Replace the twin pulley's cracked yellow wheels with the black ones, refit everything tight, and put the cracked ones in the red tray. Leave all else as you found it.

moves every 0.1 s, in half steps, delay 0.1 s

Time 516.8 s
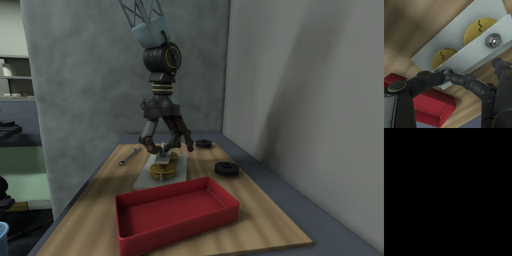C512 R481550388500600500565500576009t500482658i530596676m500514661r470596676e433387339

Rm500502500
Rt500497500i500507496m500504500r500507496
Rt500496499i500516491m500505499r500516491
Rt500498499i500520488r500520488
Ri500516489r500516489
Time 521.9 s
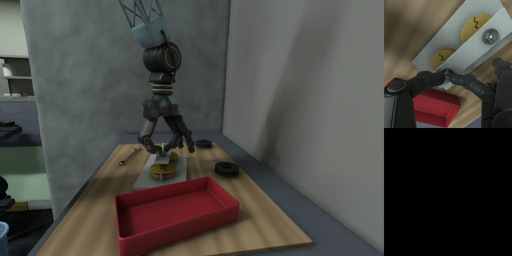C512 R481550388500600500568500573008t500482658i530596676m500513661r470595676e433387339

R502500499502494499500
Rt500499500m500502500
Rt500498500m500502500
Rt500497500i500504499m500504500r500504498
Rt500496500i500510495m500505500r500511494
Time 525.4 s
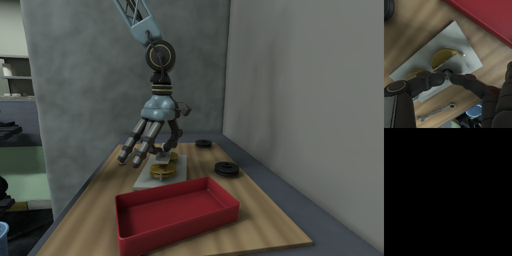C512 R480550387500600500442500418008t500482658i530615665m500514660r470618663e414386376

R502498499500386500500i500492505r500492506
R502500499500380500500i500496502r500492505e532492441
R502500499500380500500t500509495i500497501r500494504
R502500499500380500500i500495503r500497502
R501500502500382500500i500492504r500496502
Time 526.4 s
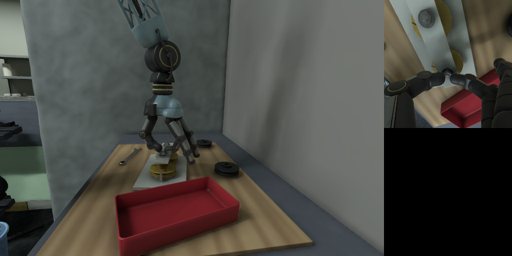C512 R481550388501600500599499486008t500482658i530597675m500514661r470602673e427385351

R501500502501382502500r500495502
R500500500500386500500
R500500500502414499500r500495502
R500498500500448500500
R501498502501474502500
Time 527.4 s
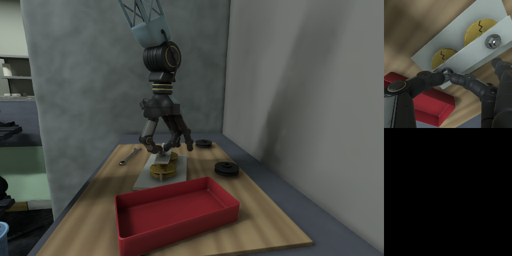C512 R481550388500600499565500576008t500482659i530595676m500513661r470595676e433387338

hold
R500496500500502500500t500505497m500492495
R500498500t500501500m500499500
R500498500500504500500t500499500m500501500
R500500500
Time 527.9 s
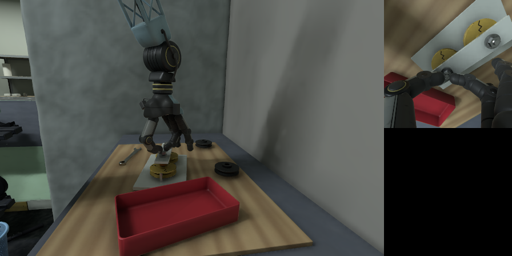C512 R481549388500600500566500575008t500482659i530595676m500513661r470595676e433387338

Rt500498500m500502500
R500502500500506500500m500502500
R499502498500526500500t500496500i500511494m500506500r500511494
R499500498500552500500t500497499i500517491m500505499r500517491
R500500500500582500500t500498499i500517490r500517490
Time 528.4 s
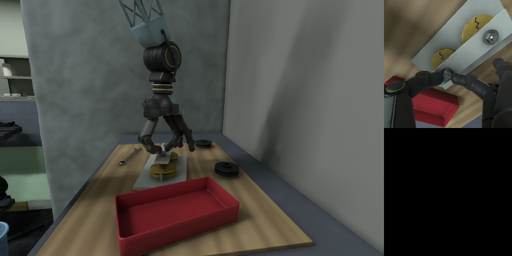C512 R481550388500600500578500562017t500478659i530604671m500518661r470604671e432386341

R502500499500604500500t500500499i500515490r500515490
R501500497500616500500i500513490r500513490
R501498497500620500500i500510492
R499498498500620500500i500506495r500507495e475494547
R499500498500618500500i500503497
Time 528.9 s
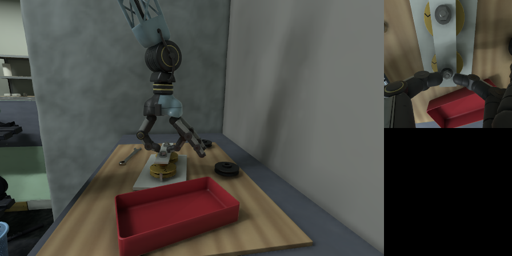C512 R481550388500600500595500470018t500478658i530623658m500520660r470623658e426384353

R499502498500618500500
R499500498500618500500i500501499
R497500499500618500500
R497500499499618498500i500501500
R497500499497620499500
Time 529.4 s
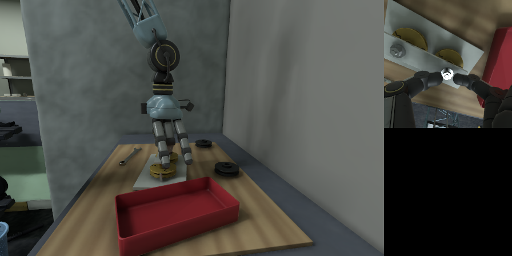C512 R481550387500600501522501402018t500478658i530625656m500520660r470625657e419384366

R498500501498618501500e473506552
R500500500500612500500
R501500497500602500500t500502500m500498500
R498500501500568500500t500505500m500495500
R498500501500532500500
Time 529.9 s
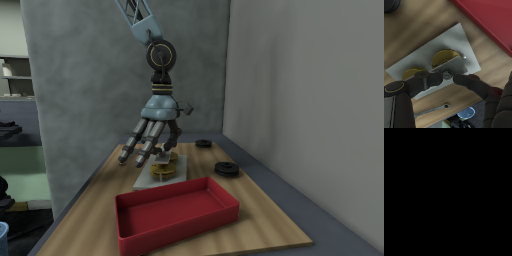C512 R480550387500600500438500422015t500480658i530625657m500518660r470625657e414386377

R499500498500508500500t500504500m500495500
Rt500503500m500495500
R500500500t500499500m500495500
Rt500501499m500498499
Rt500504497i500497503m500493495r500497502
R500500500500496500500t500507496i500493506m500489493r500493506
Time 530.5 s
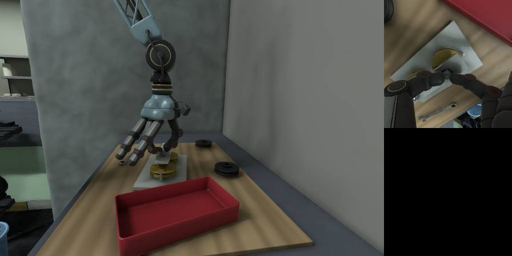C512 R480550387500600500435500424008t500482658i530625657m500513661r470624657e413386378

R500500500500486500500t500508496i500491508m500487492r500493506
R500500500500458500500t500509496i500492506m500486492r500492506
R502500499500420500500i500492506r500492506
R502498499500392500500i500493505r500492506
R502500499500382500500i500497502m500485491r500492505
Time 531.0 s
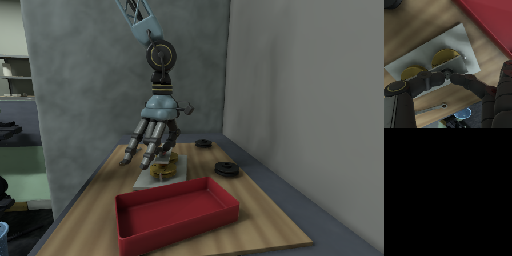C512 R481550387500600500468500405008t500482658i530610669m500514661r470613666e416385372

R502500499500380500500r500492505
R502500499500380500500r500493504
R500500500500380500500r500493504e529496443
R500500500502382499500
R500500500502382499500r500495502
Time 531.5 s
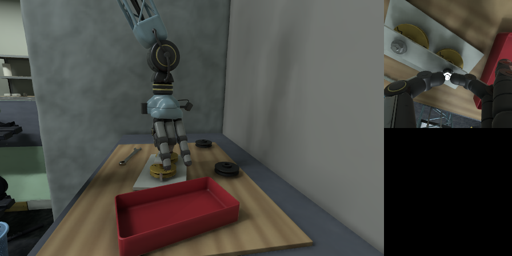C512 R481550388500600499566500425008t500482658i530605672m500514661r470602673e423384359

R500500500500382500500
R501500502500380500500r500497501
R501500502500380500500r500496502
R501500502500382500500
R501500502500382500500
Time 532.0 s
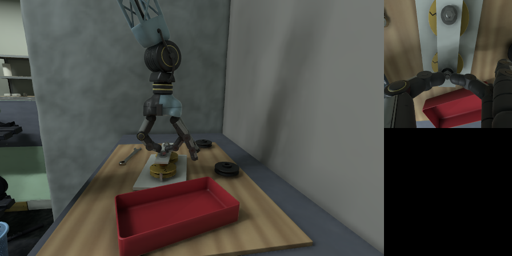C512 R481550388500600500598500519008t500482658i530605672m500514661r470596676e429385346

R501498502500402500500e526512446
R500498500501436502500
R500498500501466502500
R500496500502480499500
R500496500502488499500
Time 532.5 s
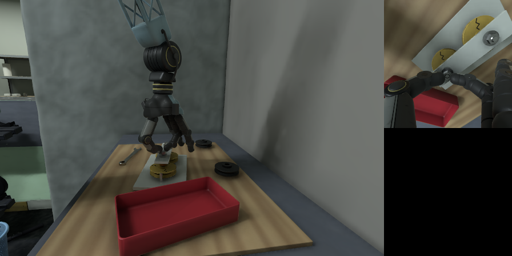C512 R481549388500600500568500574008t500482659i530605672m500514661r470594677e433387338

hold
hold
R500498500500502500500t500507496i500502499m500489494
Rt500502499i500501500m500496498
R500498500500502500500t500499500m500501500
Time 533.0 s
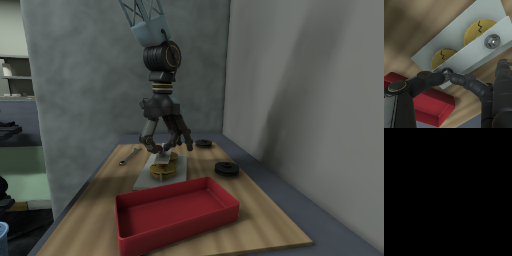C512 R481549388500600500565500576008t500482659i530606672m500513661r470594677e433387337

R500500500500504500500
Rt500499500m500502500
R500502500500506500500t500498500m500502500
R500502500500526500500t500496500i500505497m500505500r500507497
R500500500500550500500t500496499i500509494m500505499r500516491
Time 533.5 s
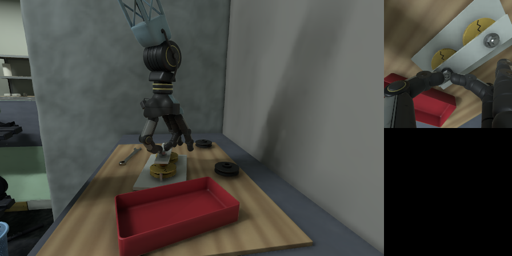C512 R481549388500600500568500573011t500481659i530605672m500515661r470595677e433387338

R500500500500582500500t500498499i500511492r500520488
R501500497500604500500r500519487
R501500497500618500500i500505496r500514490
R501498497500620500500i500505496r500510492
R499498498500620500500
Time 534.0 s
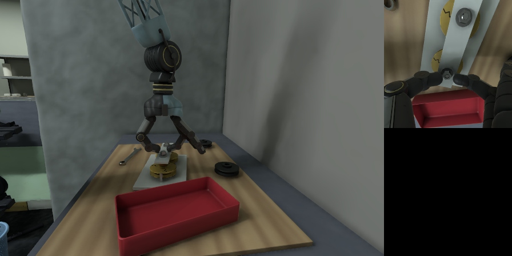C512 R481550388500600500600500501018t500478658i530614666m500520660r470620661e427385350

R499500498500618500500i500505496r500503497
R499500498500618500500i500505496
R499500498500618500500i500505496r500501499
R497500499500618500500i500505496e474500549
R497500499498618501500i500505496
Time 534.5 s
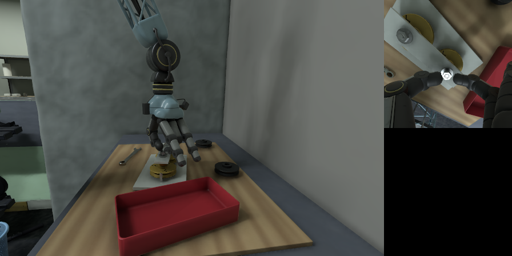C512 R481549387500600501551500414019t500478658i530619662m500520660r470624657e420384363

R499500498498618501500i500505495
R498500501500618500500
R498502501500614500500i500504496
R499500498500602500500t500502500i500504497m500499500
R500500500498568501500t500505500m500495500
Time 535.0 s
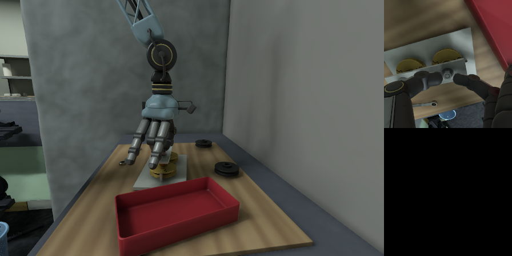C512 R480550387500600501462501408019t500478658i530621661m500520660r470624657e415385374

R500500500498532501500t500505500
Rt500504500m500495500
R500500500499500498500t500504500m500495500
Rt500498500m500495500
Rt500500499m500498499
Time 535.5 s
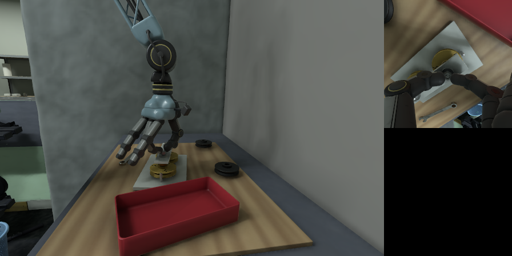C512 R481550387500600500434500424008t500482659i530625657m500514661r470624657e412386379

Rt500504497i500496504m500493496r500496504
R500500500500494500500t500507496i500493506m500489493r500493506
R500500500500486500500t500508495i500493506m500487492r500493506
R500500500500458500500t500509495i500492506m500486492r500492506
R502500499500420500500i500492506r500492506e524490456
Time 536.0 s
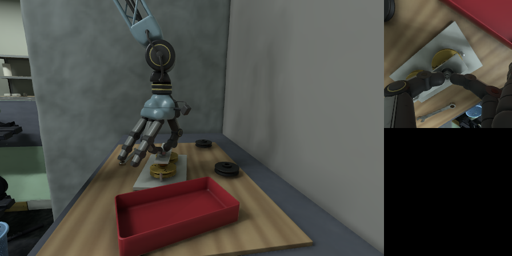C512 R480550387501600500438500422008t500482658i530619662m500514660r470619662e413386379

R502500499500392500500i500492506r500492506
R502498499500382500500i500492505r500492505
R502498499500380500500i500492505r500492505
R500500500501380502500i500494504r500492505
R500500500501382502500i500493504r500492505
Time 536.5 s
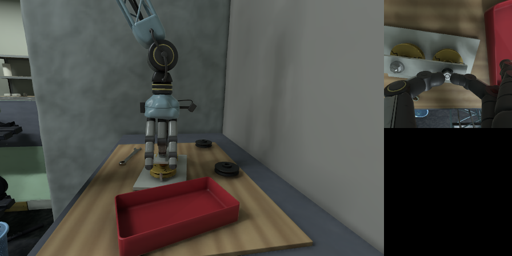C512 R481550387501600500530499405008t500482658i530606671m500514661r470606671e420384364

R500500500500382500500
R501498502500382500500i500498501
R501498502500380500500i500498501r500499500e530504440
R501500502500380500500
R500500500503382501500
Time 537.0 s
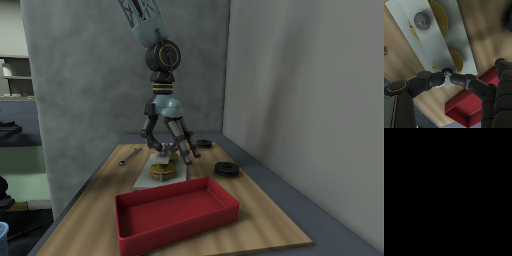C512 R481549388500600499598499478008t500482658i530600674m500514661r470599675e427385351

R498500501501382502500i500498500r500497501
R500500500500382500500
R499500503500400500500i500498501r500496501
R498498501500436500500i500497501
R500498500500466500500
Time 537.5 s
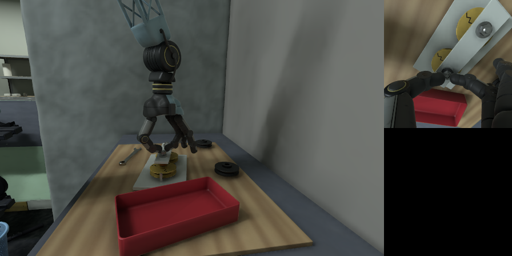C512 R481549388500600500578500563008t500482658i530598675m500514661r470596676e432386341

R500496500500482500500
R500496500501488502500
R500498500
hold
hold
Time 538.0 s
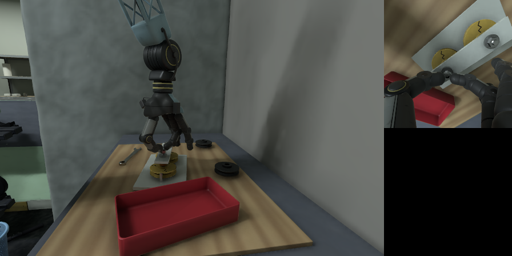C512 R481549388500600500564500576008t500482658i530595676m500514661r470594676e433387338

hold
R500494500
R500488500
R500478500500504500500
R500474500500510500500
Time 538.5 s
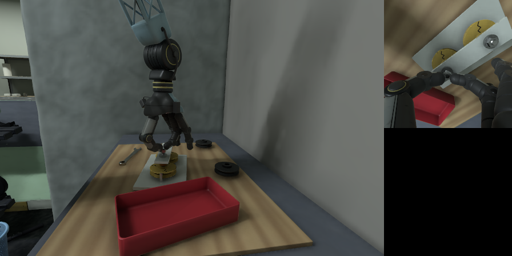C512 R481548388500600500565500576008t500482658i530595676m500514661r470594676e432386337

R501472497500518500500
R500474496500526500500
R501484488500532500500
R501496482500534500500
R501510478500538500500
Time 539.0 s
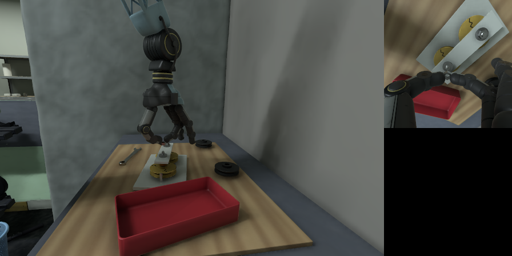C512 R481542387500600500579500561008t500482658i530595676m500514661r470594676e428382338

R499522478500538500500
R501526482500538500500
R501526484500536500500
R501520488500528500500
R500518491500520500500
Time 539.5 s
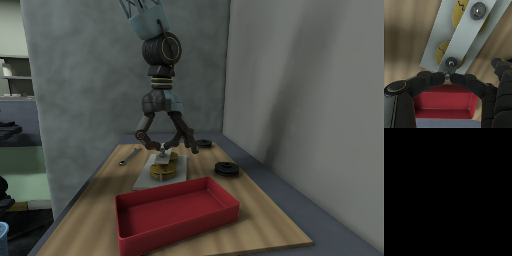C512 R481547382500600500594500533008t500482658i530595676m500514661r470594676e428383341

R500520496
R501524497499504498500t500507497m500489494
R500520500t500502499m500496498
Rt500499500m500501500
R500500500
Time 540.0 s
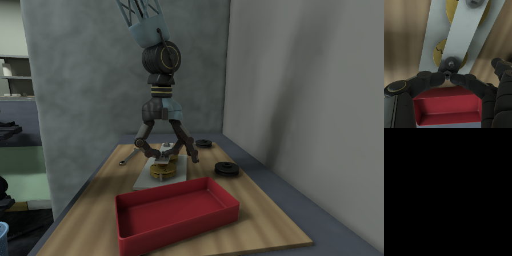C512 R481552381500600500596500527008t500482658i530595676m500514661r470594676e430386343

Rt500498500m500502500
Rt500497500i500510495m500504500r500510495
Rt500495500i500517491m500506500r500516491
Rt500497500i500517490r500521488
Ri500516490r500516490
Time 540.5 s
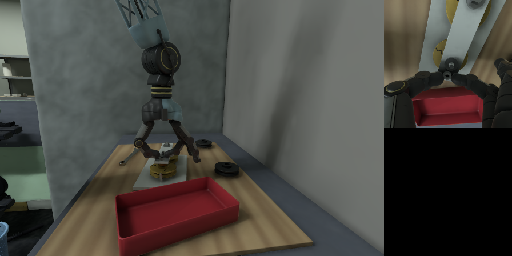C512 R481552381501600500596500527017t500478658i530607670m500519661r470606670e430385343

Ri500513491r500511493
R500496500500502500500i500510492r500509493
R500488500500506500500i500506495
R500478504500512500500r500504496e490488492
R499466512500520500500e483484497
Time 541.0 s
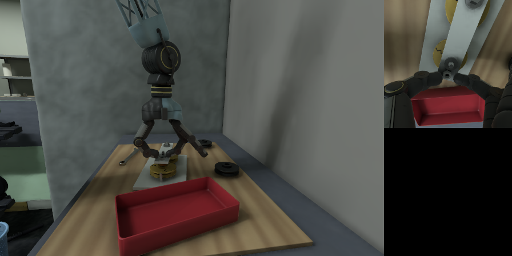C512 R481550381501600500597499524020t500477658i530624658m500520661r470623658e429384343

R499464522501528502500m500500499e478482510
R499464540501534502500e475486527
R498474554500536500500e480494538
R497486561500536500500
R498496563500536500500
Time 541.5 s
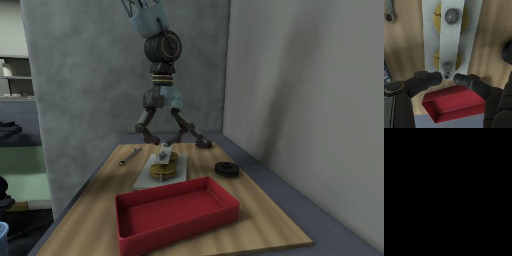C512 R481543388500600500600500501020t500477658i530625657m500520660r470624657e425381347

R500502562500536500500
R498506563500536500500
R497510561500536500500
R498512558500534500500
R499512551500532500500
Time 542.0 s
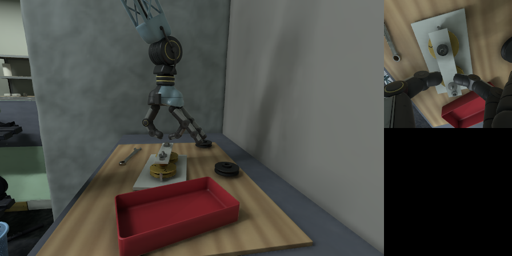C512 R481544406500600500594500466020t500477658i530625657m500520660r470624657e423385362

R499510540500524500500
R498508529500518500500
R499506518501510497500
hold
hold
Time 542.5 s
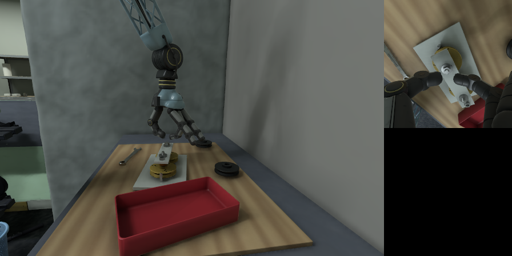C512 R481546414500600500587500451020t500477658i530625657m500520660r470624657e422388369

hold
hold
R500508500
R500516500501502502500
R500522500
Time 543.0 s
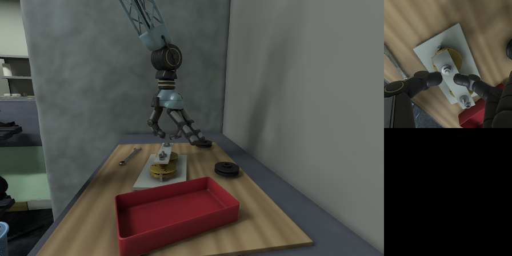C512 R481547414501600500587499451020t500477658i530625657m500520660r470624657e423389369

R502520499
R500512500
R500506500
hold
Rt500502499m500499500
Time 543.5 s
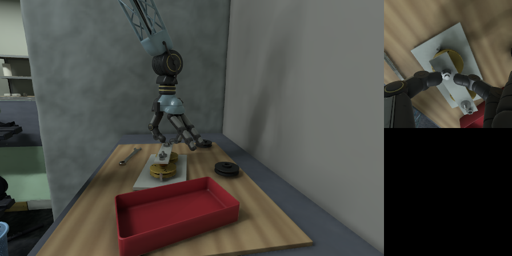C512 R481551414500600500587500450020t500477658i530625657m500520660r470624657e424390370

Rt500505499m500495500
Rt500505500
Rt500504500m500495500
Rt500503500m500495500
Rt500498500m500495500
